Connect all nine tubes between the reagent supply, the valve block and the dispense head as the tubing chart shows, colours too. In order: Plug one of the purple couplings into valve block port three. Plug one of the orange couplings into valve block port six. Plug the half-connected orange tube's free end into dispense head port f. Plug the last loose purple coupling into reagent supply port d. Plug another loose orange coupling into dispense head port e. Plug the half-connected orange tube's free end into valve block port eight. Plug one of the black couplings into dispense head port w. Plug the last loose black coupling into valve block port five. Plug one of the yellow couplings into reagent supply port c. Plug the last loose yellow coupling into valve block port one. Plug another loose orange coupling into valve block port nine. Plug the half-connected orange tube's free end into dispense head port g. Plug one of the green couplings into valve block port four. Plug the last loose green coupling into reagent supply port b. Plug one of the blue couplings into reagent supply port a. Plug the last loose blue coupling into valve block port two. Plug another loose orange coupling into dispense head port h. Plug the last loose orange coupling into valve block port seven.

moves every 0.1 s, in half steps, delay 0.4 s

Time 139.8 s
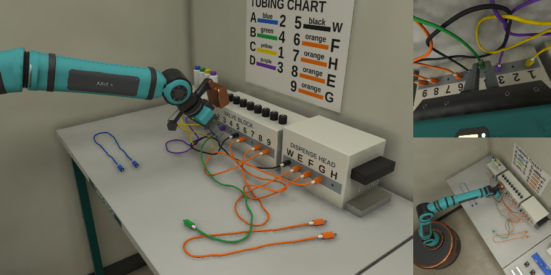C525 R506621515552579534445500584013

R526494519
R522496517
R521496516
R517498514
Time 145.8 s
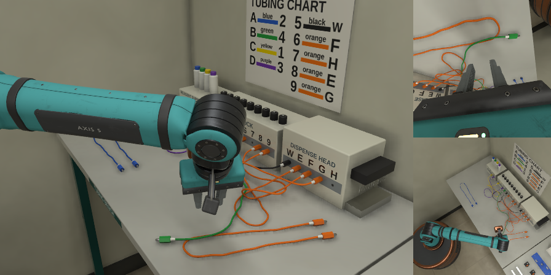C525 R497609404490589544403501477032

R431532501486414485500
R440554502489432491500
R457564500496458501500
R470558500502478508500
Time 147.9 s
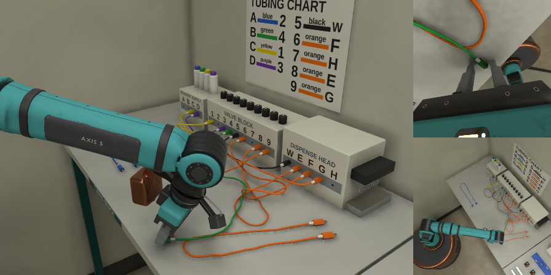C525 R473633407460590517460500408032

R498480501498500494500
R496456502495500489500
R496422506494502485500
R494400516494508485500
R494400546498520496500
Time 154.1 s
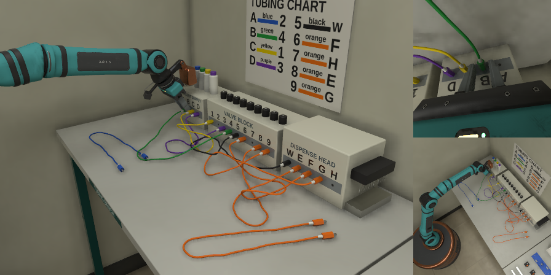C525 R477621577544585528445500584027

R446438458501506498500
R436432437501520498500
R436444411501540498500
R444464392502560497500
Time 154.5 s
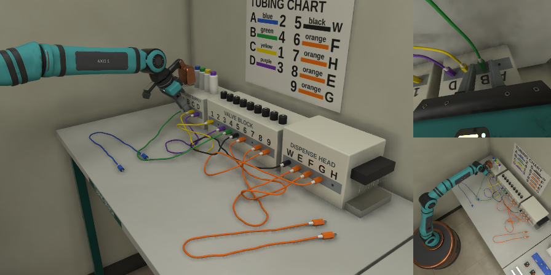C525 R475620576544585528445500584027

R451484377502576496500
R456494371500584494500
R456498369500588494500
R456498368497590493500
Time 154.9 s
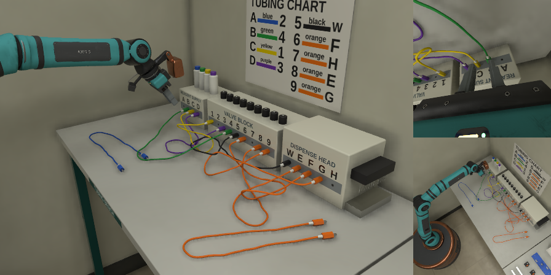C525 R465610565548585523458500591027

R456498367496592494500
R455500368495592494500
R455500369495592495500
R453502368494590496500
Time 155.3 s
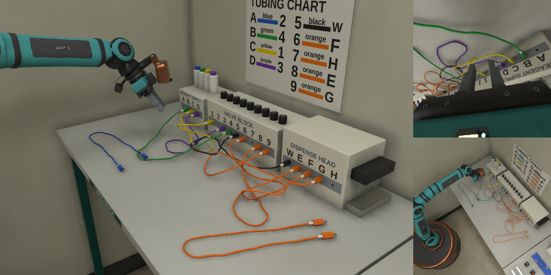C525 R458610545556583499503499600027

R452508367494588497500
R454526373493576497500
R458548384494558497500
R465560403496536499500
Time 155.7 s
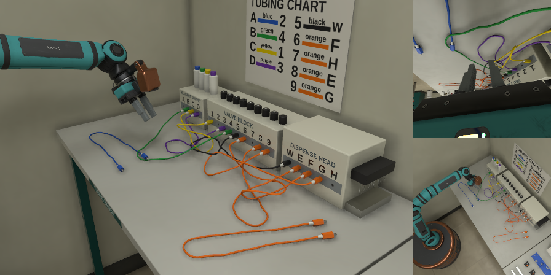C525 R451610523550581470553499585027

R472558430
R483544457497508501500
R491526477
hold
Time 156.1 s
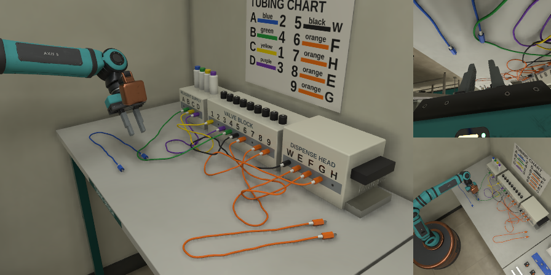C525 R444615502535579450582499557027

hold
hold
hold
R508496521500496500500
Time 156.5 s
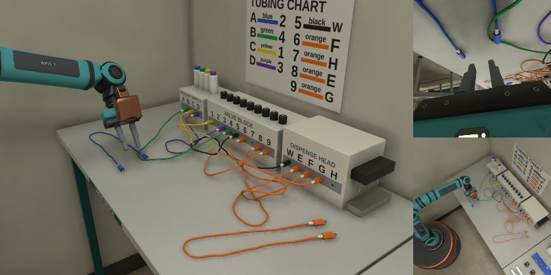C525 R441622495533579448585500553027

R519496545500494500500
R527498562500492500500
R528498563500492500500
R519498544
R509496523500496500500
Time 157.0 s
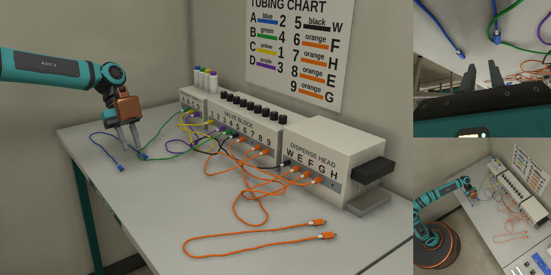C525 R441622496533579448585500553027

hold
R499496502
hold
hold
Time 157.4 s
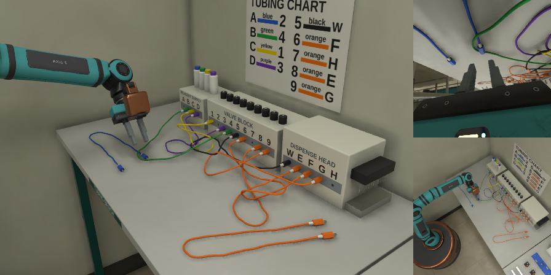C525 R446622505535579449583500556027

R503520492503500500491
R508542486
R509558484
R507558490502500501500
R502540494
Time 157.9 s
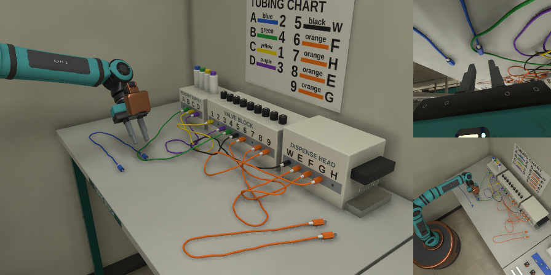C525 R446622507535579449582500557027

hold
R500506497
hold
R499500497500500500482
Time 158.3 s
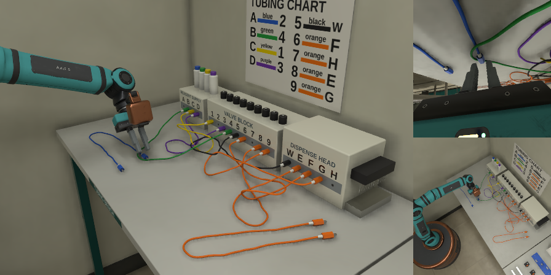C525 R447630505535579450582500557018

hold
hold
hold
R500488500
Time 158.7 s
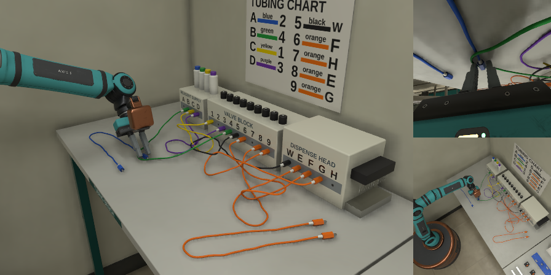C525 R447633505535580450582500557018

R500468500
R499446497
R498434496
R498442499
R498462499
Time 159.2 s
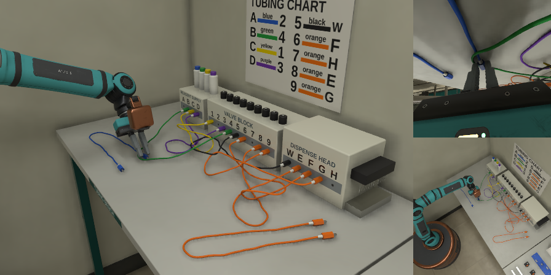C525 R447633504535579450582500557013

hold
hold
hold
hold
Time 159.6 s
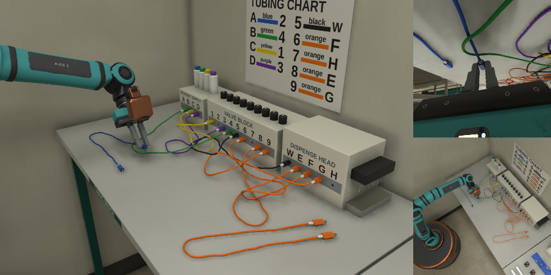C525 R448624504535580450582500557013

R499478502
R500456507501494498500
R504436529501476498500
R507426556502456501500
R511434588502434501500
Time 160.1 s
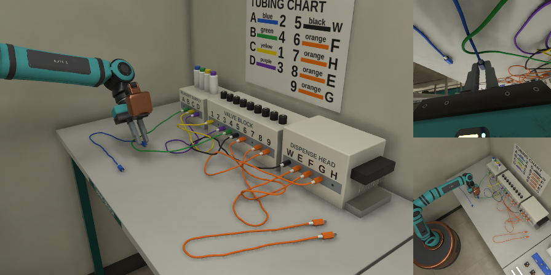C525 R448622504535579450582500557013

R515448611502418501500
R516466625503408500500
R516476633503406500500
R516486637503404501500
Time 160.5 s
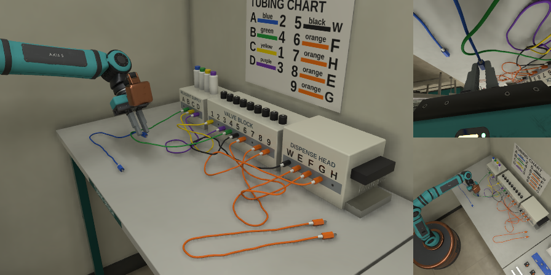C525 R448614508540580454575500566013

R516492637503404501500
R515498640502406501500
R515504643502410500500
R516516649502416500500
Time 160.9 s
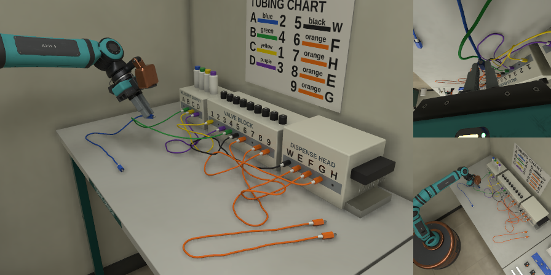C525 R451607528555581478536501593013

R521528648502426500500
R530546630502444501500
R540560606502462501500
R542562571
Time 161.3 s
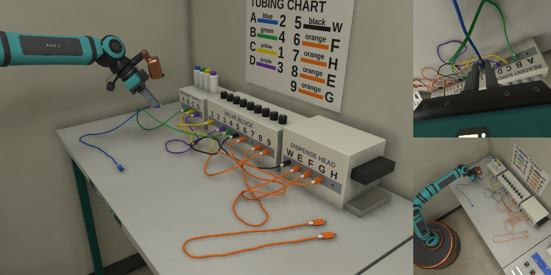C525 R454607551557582509483501599013

R537554544502490501500
R524532522
hold
hold
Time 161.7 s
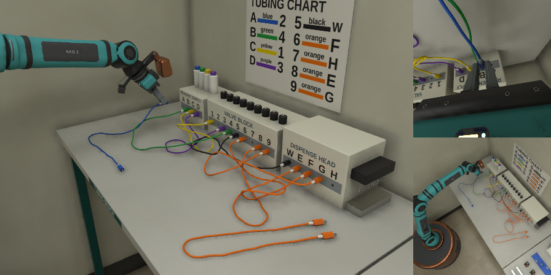C525 R458613574550582528450501587013

hold
hold
hold
R499498497
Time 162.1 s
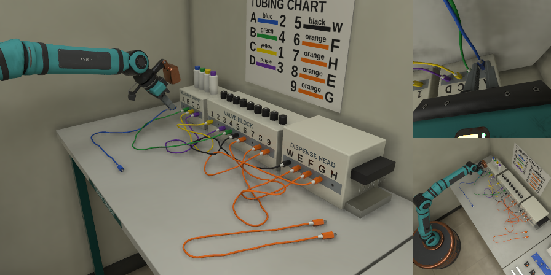C525 R463620579548582531446500584013

hold
R499498497
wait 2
R513500506
R524500515502500501500
R532500521
R532500521
R527496517
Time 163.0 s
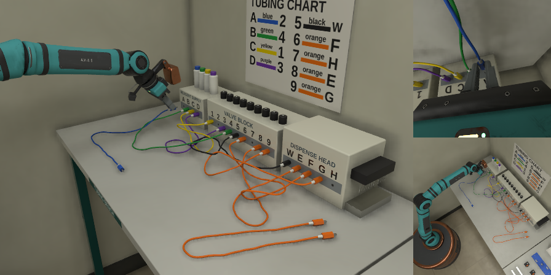C525 R464621579549582531446500584013

R524496515
R522498514
R520496513
hold
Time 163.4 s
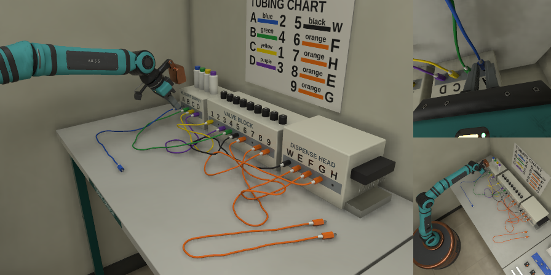C525 R468621582548582531446500584013

hold
R502498501
R498498496
R496498495
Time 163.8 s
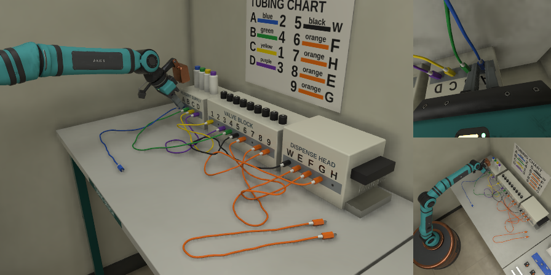C525 R472621585547583530446500584013

hold
hold
hold
R498496496499500502515
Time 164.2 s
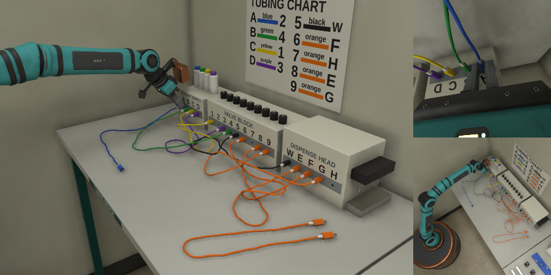C525 R472621585548582531446500584013

R498496496499500502514
hold
hold
R492490495
R480476487
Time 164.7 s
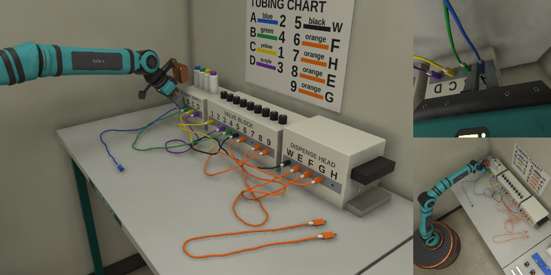C525 R472621585548582532446499584015

R461456472500502500500
R441436455500506500500
R428434430500518500500
R419446404499536502500
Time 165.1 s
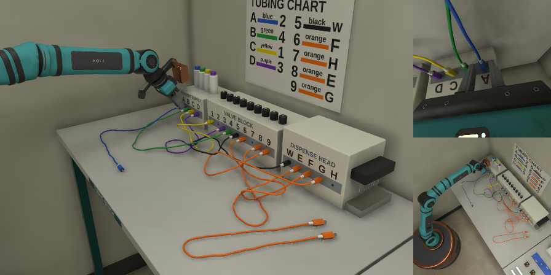C525 R471621584548582531446499584027

R415468380497552505500
R414486367496564507500
R417494358497572507500
R416498355498574508500
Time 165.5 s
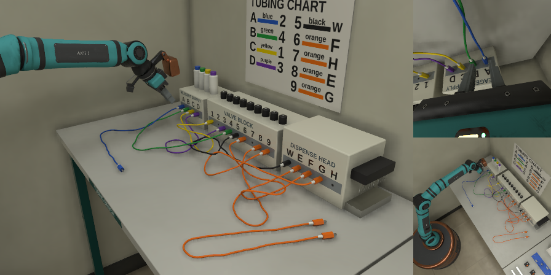C525 R461611576549582528451499587027

R416500354498576508500
R414500355499576508500
R415502355500576508500
R414502353501576508500
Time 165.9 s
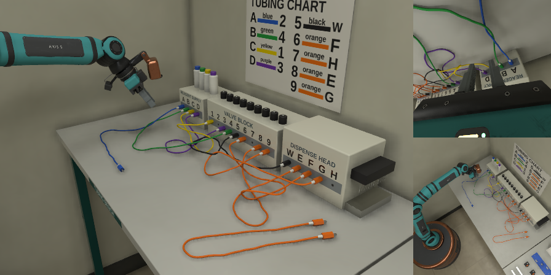C525 R447609554553584509485499599027

R414502357500568508500
R416500362500558506500
R427500380501542506500
R442500404500526504500
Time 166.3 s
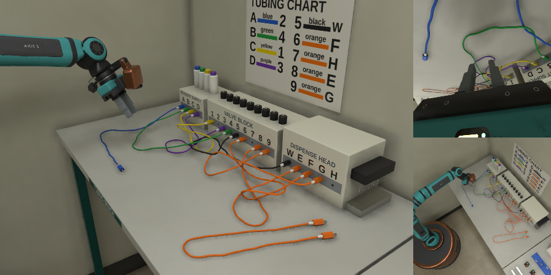C525 R434609530549586488528498596027

R462500437
hold
R491500487
hold
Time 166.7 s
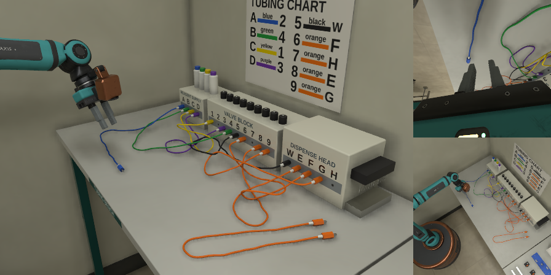C525 R422610511541588476554498584027

hold
hold
R509506489498508497500
R521518475494516495500
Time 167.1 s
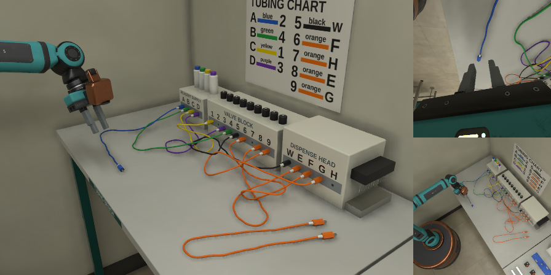C525 R417610503538588473559499581027

R540536456491530492500
R553550441489540489500
R561560430484546487500
R562564429483548488500
R550568442487538491500
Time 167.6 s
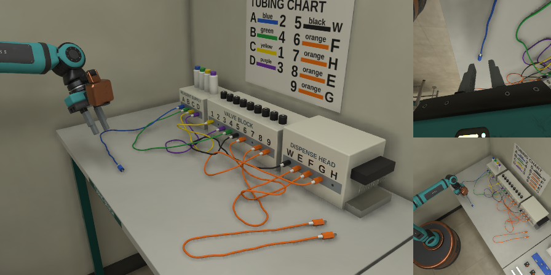C525 R418611502538588471561499579027

R534568460491526493500
R517560480
R507550490497506498500
R500530496
